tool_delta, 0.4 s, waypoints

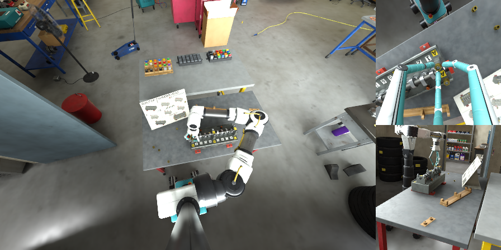R 34 954 367, 0 100 0, -68 0 73, 24, tips 0 -18 199, 16 9 199, -16 9 199. Base. Camera 1138, 0 89 46, 100 0 0

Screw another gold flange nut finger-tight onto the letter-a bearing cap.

R500500500499499521493t500504500i497498500m504498500 B500500500
